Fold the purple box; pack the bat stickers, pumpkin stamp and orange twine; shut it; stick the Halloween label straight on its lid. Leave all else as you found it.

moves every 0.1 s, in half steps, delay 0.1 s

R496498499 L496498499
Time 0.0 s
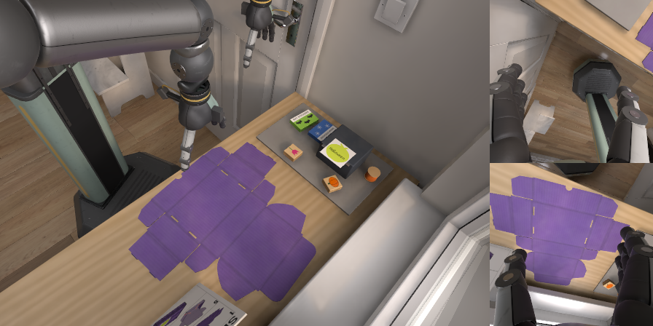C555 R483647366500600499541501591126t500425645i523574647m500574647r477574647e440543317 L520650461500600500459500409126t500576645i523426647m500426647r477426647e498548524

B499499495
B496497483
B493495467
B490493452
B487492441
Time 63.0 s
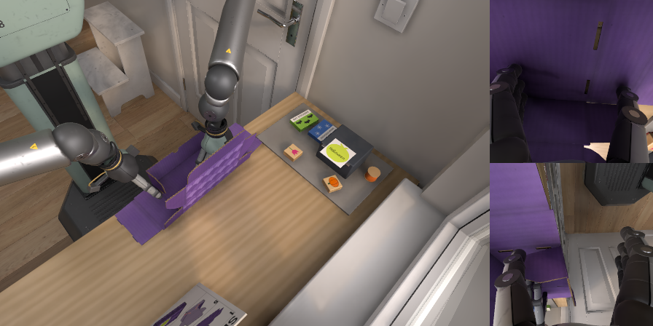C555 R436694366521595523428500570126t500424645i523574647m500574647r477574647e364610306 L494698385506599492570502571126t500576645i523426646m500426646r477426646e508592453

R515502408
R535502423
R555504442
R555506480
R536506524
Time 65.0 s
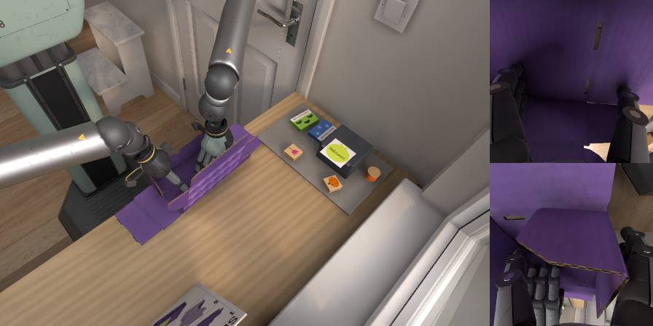C555 R460700372536593507434520573126t500426646i523574647m500574647r477574647e381616317 L494698384506599491570502571126t500576645i523426646m500426646r477426646e508592453

hold
hold
Lt500490504
Rt500498499
R501500498
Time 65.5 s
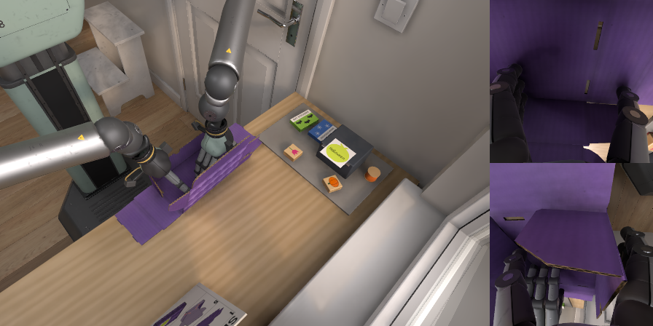C555 R460701372536593507434520573126t500425645i523574647m500574647r477574647e381616317 L494698384506599491570502571126t500576645i523426646m500426646r477426646e508592453

hold
R501500498
hold
hold
R472484497508496509500
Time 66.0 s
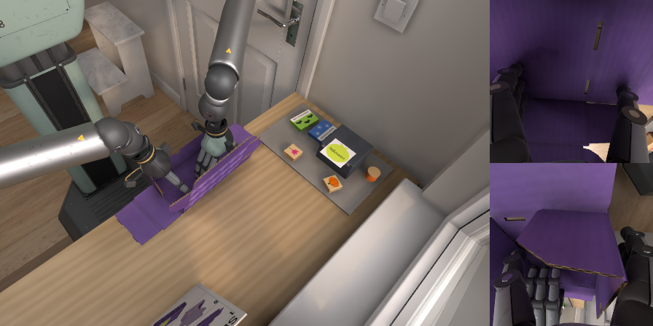C555 R460701372536593507435520573126t500424645i523574647m500574647r477574647e381616317 L494698384506599491570502571126t500576645i523426646m500426646r477426646e508592453

R444470492516492516500t500501500m500499500r500499500
R435464481516492516500t500505502i500498501m500498501r500498501
R435466466512494514500t500509503i500496501m500496501r500496501
R439468455508496515500t500509503i500495501m500496501r500496501
R441474447502496520500t500508503i500496501m500496501
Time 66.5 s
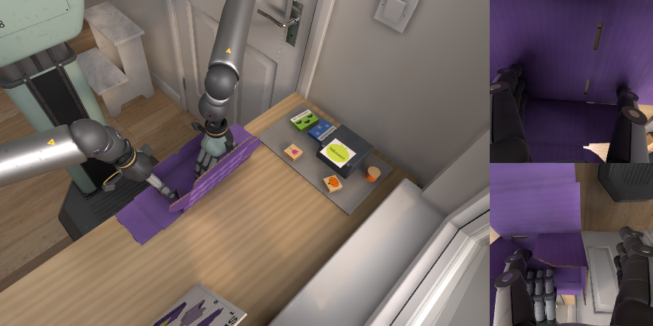C555 R445693366525595518429505571125t500429646i523571648m500571647r477571648e372611310 L494698384506599491570502571126t500576645i523426646m500426646r477426646e508592453

R450480442491496529500t500502501i500499500m500499500r500499500e515444486
R460490436480498536500t500496499i500503499m500503499r500503499e551426500
R479498430479498533500t500492498i500505499m500505499r500505499e558424508
R494506427484498524500t500492497r500505499e553432513 Lt500491503
R515512421491500514500e533448509
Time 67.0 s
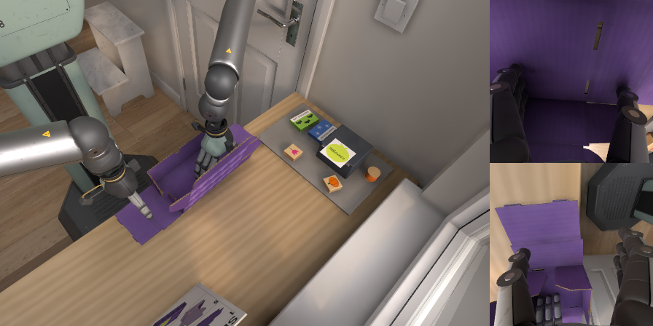C555 R435690349499600508428494569126t500428647i523573647m500573647r477573647e376597307 L494698384506599491570502571126t500576645i523426646m500426646r477426646e508592453

R529516423496500505500e517474506
R522512452 Le498504487
R507504485
R500500500
hold
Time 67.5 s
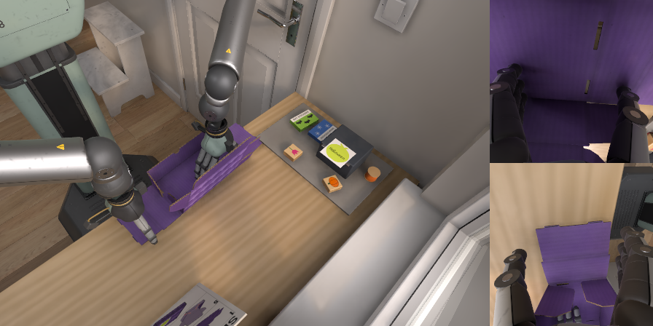C555 R438693336495600505428493569126t500425645i523574647m500574647r477574647e381589308 L494698384506599491570502571126t500576645i523426646m500426646r477426646e508591453

hold
Li500521507
R500506500 L498516506501502498500
R497518501 L499504504497500503500
R496528501500502500500 L499498502495500503500
R496528501 L499500502i500514503
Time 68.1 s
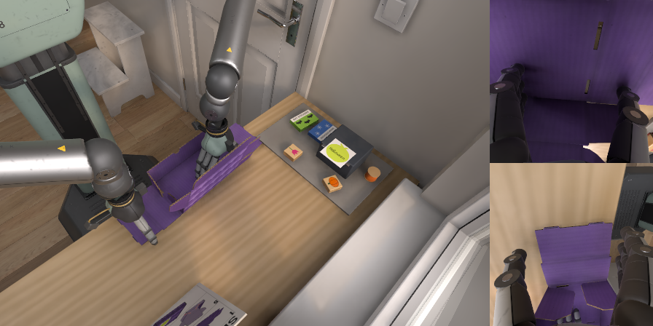C555 R438695336495600505428493569126t500425645i523574647m500574647r477574647e381591308 L494698384504599490570504571126t500576645i523431649m500426646r477426646e508591454

R489522509 Li500508501
R480510517 Li500504500
R471504524 L497504501500500500500t500495502i500501499
R470502528t500503502 Lt500496502i500498499
R470502528 Lt500497502i500496499
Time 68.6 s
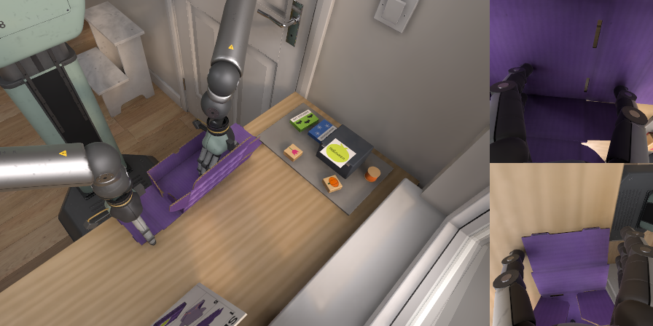C555 R435699339496600504429494570126t500422644i523574647m500574647r477574647e379594308 L494697384504599489570505572126t500572646i523438651m500426646r477426646e508591455

R470502528t500505503 Lt500498501i500493498
R475490519501504503500 L495506503500504500500i500492498
R487466506503512503500t500507503 L492512504501508498500t500499500i500492497
R486462510505516491500t500505502m500499500r500499500 L492518506503510497500i500493498
R469482532505510472500t500506502i500497501m500497501r500496501 L491522508503512497500t500499500i500495498
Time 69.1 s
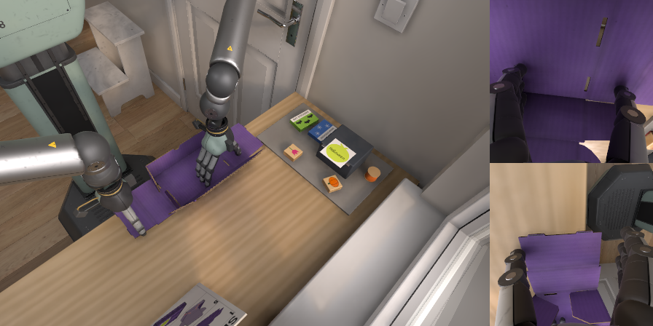C555 R430696344496600505432494573126t500424645i523574647m500574647r477574647e376593306 L494698385506599490572503569126t500573646i523430648m500426646r477425646e508591454

R451504553508504456500t500507502i500496501m500496501r500495501 L491522508503510497500t500499500i500497499
R442516567510502449500t500501499i500497500m500498500r500498500 Lt500499500
R444518568508502448500t500501498i500497499m500497499r500497499 Lt500499500i500503501
R450514564507502452500i500498499m500498499 L496520507t500499500
R456514557508502456500t500501498i500497499m500497499r500497499e337572523 Lt500499500i500504502
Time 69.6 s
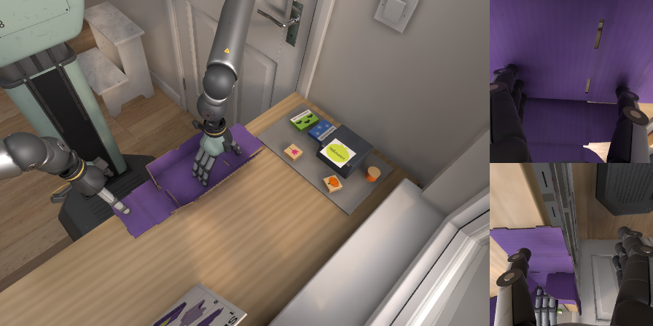C555 R419696358533594511437513577122t500430647i523570648m500570647r477570648e346603299 L493699385507599491575501566126t500575645i523423645m500426646r477425646e508591453

R460514552507502458500t500503499i500496499m500496499r500497499e337572544 Lt500499501
R457514547505502459500i500496500m500496500r500496500e351562557 Lt500499501i500505503
R459514541504502461500t500505502i500498501m500497501r500497501e385548557
R472512527501502471500t500499500i500499500m500499500r500499500e432530541 Li500506503
R489506509t500501500 Lt500499501
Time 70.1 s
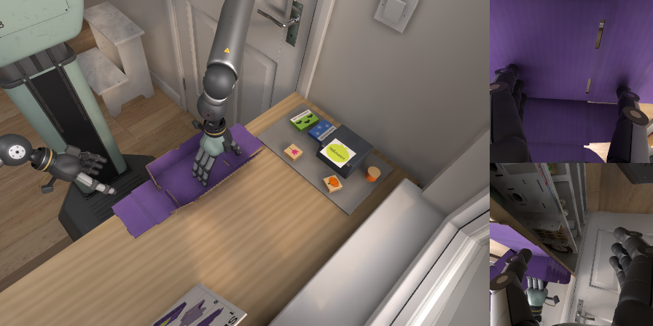C555 R408699373564575516446529579114t500433645i523565647m500565647r477564647e309619310 L493698385506599491575501566126t500576645i523423646m500426646r477425646e508591453

R499500502t500507502i500496501m500496501r500496501 Li500506503
R501502503501500498500t500499500i500501500m500501500r500501500 Li500507503
Rt500499500
Rt500498498i500501499m500501499r500502499
R501518498t500500499i500501500 Li500507502
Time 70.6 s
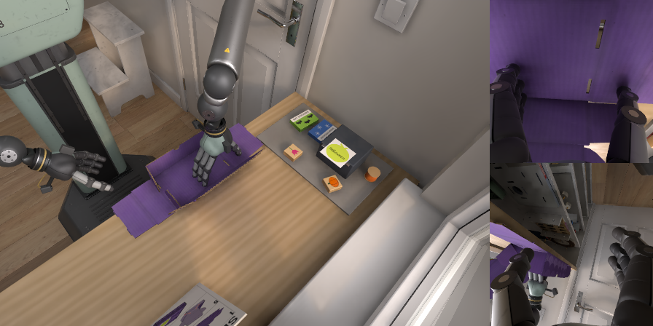C555 R406700375569571515449533579111t500435646i523564647m500564647r477564647e305621312 L493698385506599491575501566126t500576645i523424646m500426646r477425646e508591453

R502544494t500507501i500497501m500496501r500497501 Li500508502
R505558491t500502500i500499500m500499500r500499500
R506556489500498500500t500504500m500498500r500498500 Li500508503
R515538480t500512501i500495501m500494501r500494501 Li500509504
R528516467t500499499i500500499m500499499r500500499 Lt500498501
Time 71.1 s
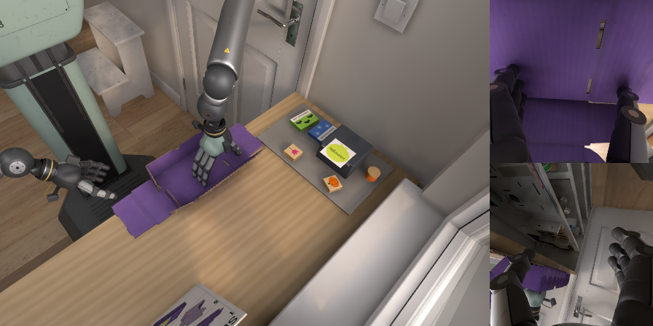C555 R407711373569571516448533579106t500438646i523563647m500562647r477563647e308625314 L493699385506599491575501566126t500577645i523424645m500426646r477425646e508591453

R536504461t500500499i500497499m500498499r500497499
R536500461t500501500i500499500m500499500r500499500e525488483 Li500510504
R526484471t500497499i500501500m500499500r500500499
R511464485t500500499i500498500m500498500r500498500 Lt500497501
R502450494501498503500t500501500i500499500m500499500r500499500 Li500511504
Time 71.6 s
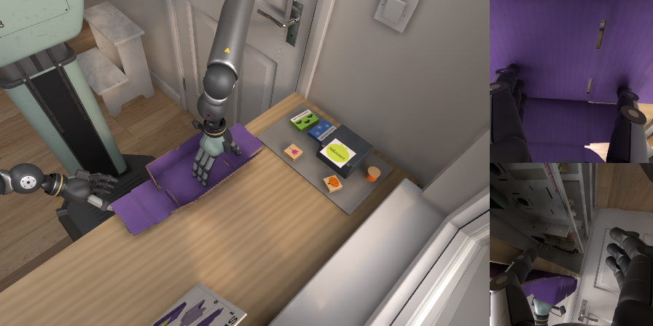C555 R415712363569570516448533579099t500441646i523560647m500558647r477559647e312623310 L493698385506599491575502566126t500577645i523424646m500426646r477425646e508591453

R503444497505492504500t500510501i500494501m500494501r500494501
R504442495511486506500t500520500i500490501m500489501r500489501
R504440495516478509500t500529499i500485501m500484501r500484501
R506440494515474511500t500524498i500487500m500487500r500487500 Li500512504
R509444497509474511500t500518497i500489499m500489499r500489499
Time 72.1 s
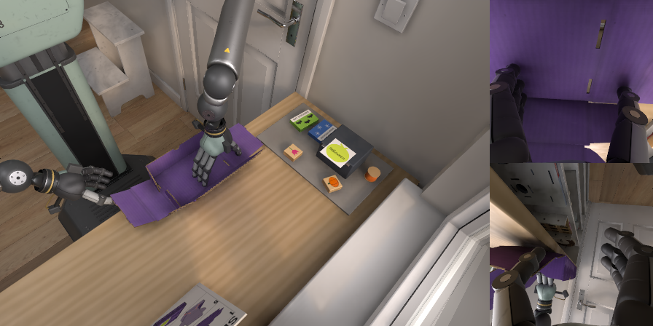C555 R415698362564572527440525576074t500457646i523551648m500548648r477549647e311612305 L493698385506599491575502566126t500577644i523424646m500426646r477425646e508591453

R519448500494476504500t500482499i500505499m500507499r500506499e535464478
R530452504478476495500t500483500i500496499m500498499r500497499e542476482 Li500513505
R535462507471474491500t500483500i500498500m500500499r500499500e545486485 Lt500496502
R536470505470472490500t500489499i500497500m500499500r500498500e551488487
R537478504469470492500t500488499i500503500m500504500r500504500 Lt500495502
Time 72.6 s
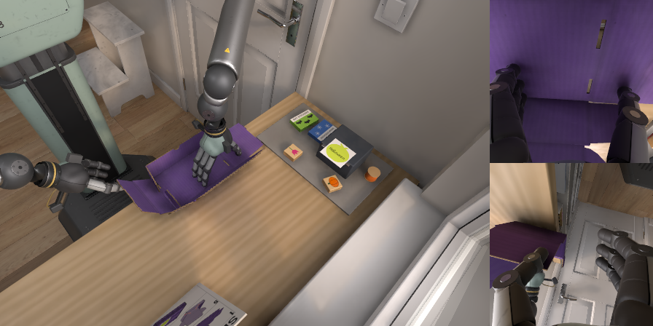C555 R421685361556575534424531557069t500456645i523543647m500542647r477542646e319604300 L493698385506599491575502566126t500577644i523424646m500426646r477425646e508591453

R537482502469468492500t500492499i500502499m500502500r500502500 Li500514505
R538486500469466492500t500495499m500501500
R536490499466466493500
R536494499466464493500t500506500i500498500m500497500r500497500
R535496501469464492500t500508501i500497500 Lt500495502i500515505
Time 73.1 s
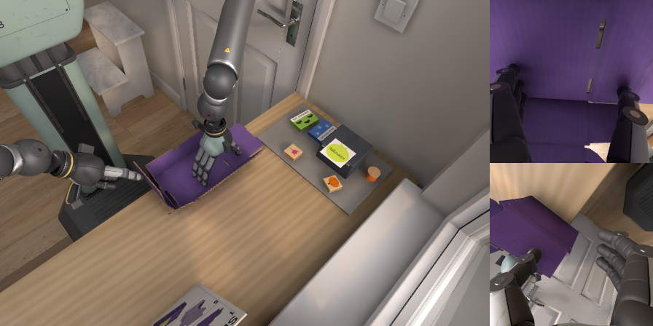C555 R431680361553580528415549520078t500448644i523544646m500544647r477544647e335600297 L493698385506599491575502566126t500577644i523424646m500426646r477425646e508591453

R537498504471464493500t500508501i500495500m500495500r500495500
R539500504469462492500t500507501m500496500r500496500
R539504504469462492500t500505500i500495500m500495500r500495500e561484505 Li500516505
R539508504471462493500t500505500i500496500m500496500r500496500e560486509
R540512507473462491500t500505500i500495500m500495500r500495500e553492511 Lt500494502
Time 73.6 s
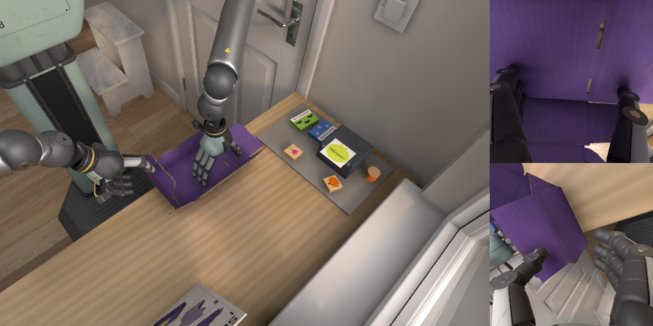C555 R441680361550584522420554475064t500457645i523539646m500539647r477539647e350597298 L493698385506599491575502566126t500577644i523424646m500426646r477425646e508591453

R537516508475464492500t500505500i500495500m500496500r500495500 Li500516505
R534522507477468493500t500505500i500495500m500495500r500495500 Lt500494503i500517505
R532526506479470493500t500505500r500496500
R522520505487480496500t500505500 Lt500493503
R510510503494492498500i500498500m500498500r500498500
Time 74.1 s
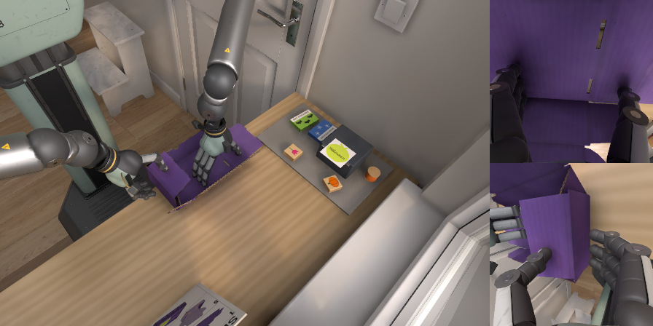C555 R450685362550585520439550439051t500464644i523532646m500533647r477532647e362596301 L493698385506599491575502566126t500577644i523425646m500426646r477425646e508591453

R502504501t500512498i500494499m500494499r500494499 Li500517506
Rt500519496i500490498m500490498r500490498 Li500518506
Rt500518496 Lt500493503
Rt500499501i500504501m500504501r500504501
Li500519506
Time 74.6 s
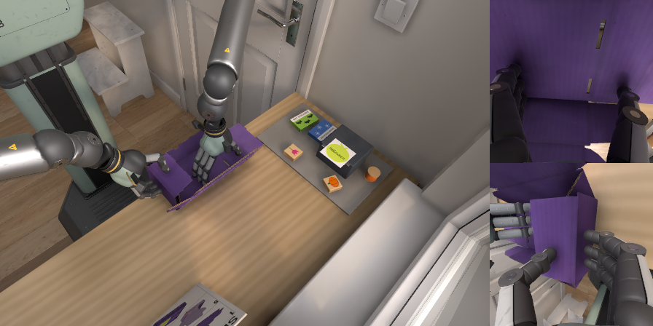C555 R452685363550584520442550435035t500472643i523524645m500524645r477524645e363596301 L493698385506599491575502566126t500576645i523424646m500426646r477425646e508591453

Rt500493502 Lt500493503
Rt500495502
Rt500496502m500501500 Li500520506
hold
Lt500492503
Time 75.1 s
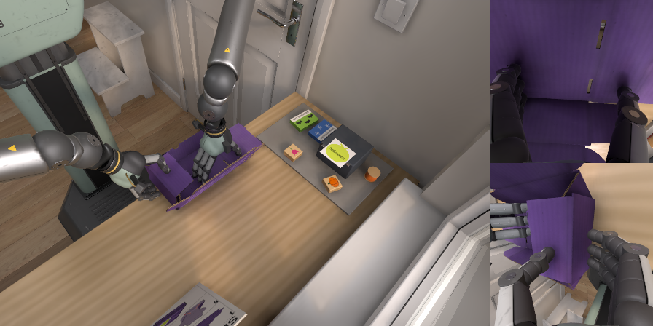C555 R451686362550584520442549435047t500467645i523531646m500531647r477531647e363597301 L493698385506599491575502566126t500576645i523425646m500426646r477425646e508591453

hold
Rt500499500 L497508510
L497480510503500497500i500521506
Rt500500499 L503450518505504497500t500496501i500508502m500502500r500502500
Rt500501500 L514428534508518501500t500497501i500496498m500504501r500503501
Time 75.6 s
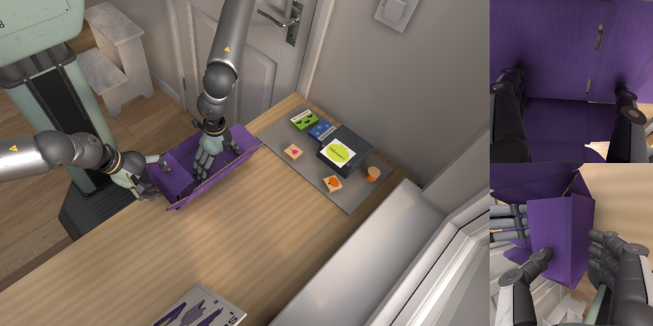C555 R452686362550585520442549435048t500465646i523531646m500531647r477531647e363597301 L492697385506599492575501566126t500572646i523436650m500426646r477425646e508590454

Rt500501500 L525426552509534505500t500491502i500494498m500508502r500507502
Rt500502500 L537438562504548506500t500502498i500493497m500502500r500502500
L545456561497556503500t500501498m500501500r500502500
L548480552485558501500t500497500i500501499m500502500r500503500
R497502501 L549494543477562499500t500503498i500498499m500499499r500499499
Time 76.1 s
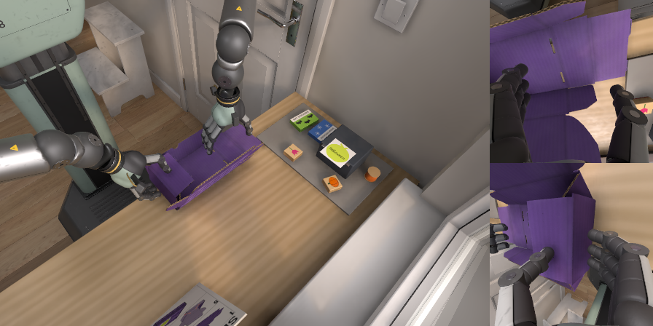C555 R452686362550585519442549435047t500466645i523531646m500531647r477531647e363597301 L501680399501600494593501536120t500568647i523432648m500431647r477430647e509581470

Rt500502500 L548500541473562498500t500500498i500502499m500502499r500502499
L548500534471560499500t500499498i500503499m500503499r500503499
Rt500502499 L543500529469560498500m500504500r500504500
L535502516468560502500t500493502i500503501m500504501r500504501
L519504494462554513500t500501500i500501500m500501500r500501500e498500508
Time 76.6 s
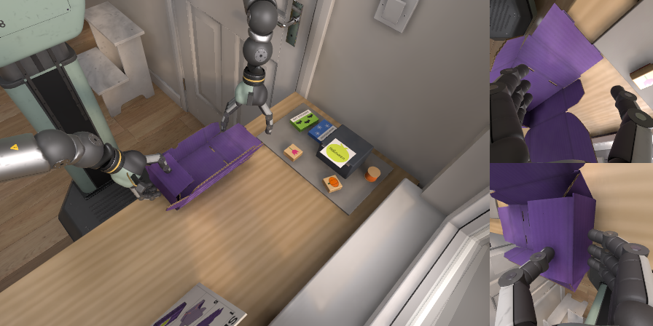C555 R452686363550585519442549436046t500467645i523531646m500531647r477531647e363597301 L514680408492595471598502479114t500567645i523436647m500435647r477435647e502581496

L506504475459548522500t500498500i500503500m500503500r500504500e509504478
L501502465458546524500t500498499i500504499m500503499e517514455
Rt500502500 L493506462460546527500i500504500m500504500r500504500e524526432
L487512462465540524500t500497500i500503500m500504500r500503500
L481520462471532518500t500497500
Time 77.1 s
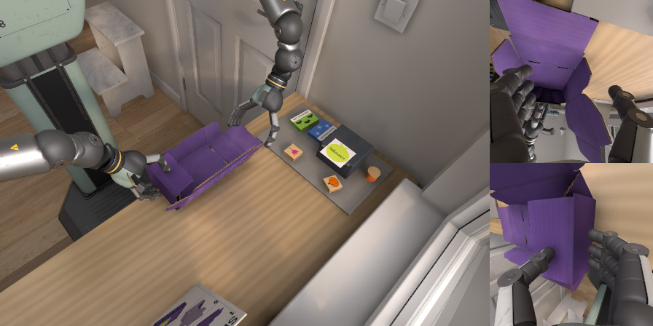C555 R452686363550585519442549436046t500467644i523531646m500531647r477531647e363597301 L516681402456575451577503436106t500563645i523440647m500439647r477439647e505584489

L469530460484516510500t500494502i500504501m500504501r500503501
Rt500502501 L461538464t500501500i500501500m500500499r500501500
L460538468t500499500m500500499
L468534477t500493500i500503500m500503500r500503500
L476528482t500500499i500499499m500499500r500499499
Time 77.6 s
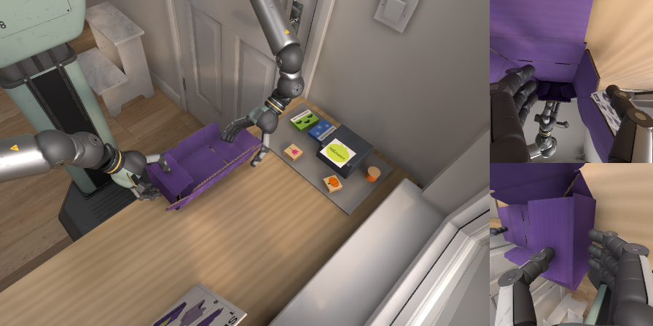C555 R452686363550585519442549435046t500467645i523531646m500531647r477531647e363597301 L508689392442564449566500425101t500561646i523443647m500442646r477442647e507592476

L485522489t500500499m500499500
L487520489i500498500r500499500
L487516494
Rt500502499 L490514497t500501500
L490514499
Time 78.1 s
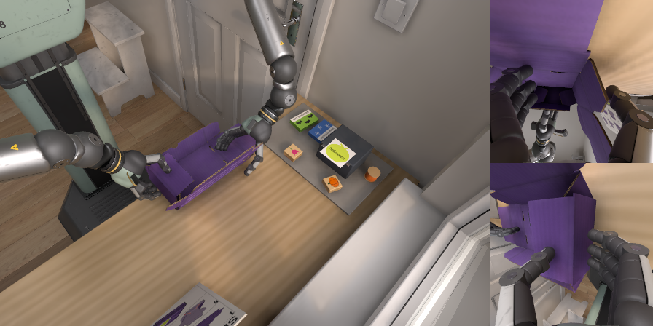C555 R452686363550585519442549435046t500467645i523531646m500531647r477531647e363597301 L505695388442564449566501425100t500559645i523441646m500442646r477442647e507596473

hold
Li500502502
hold
L489512503495498496500t500497500i500504501m500503500r500502500
L488510505493498496500t500495500i500505501
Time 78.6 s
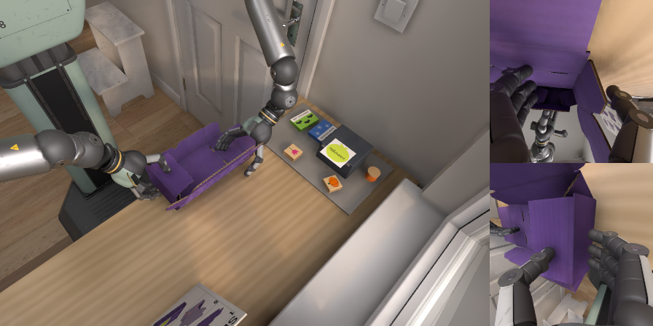C555 R452686363550585519442549436046t500467645i523531646m500531647r477531647e363597301 L505695388441564451566502425101t500560645i523440646m500442646r477442647e507596472

L485510506491498495500t500488501i500509502m500507501r500505501
L485510506492498493500t500477500i500514502m500512501r500511501
Rt500502500 L485510506492498493500t500476500i500515502m500513501r500512501
L488510505490498492500t500471497i500520501m500516500r500516500
L488510505490498492500t500482497m500511499r500511499
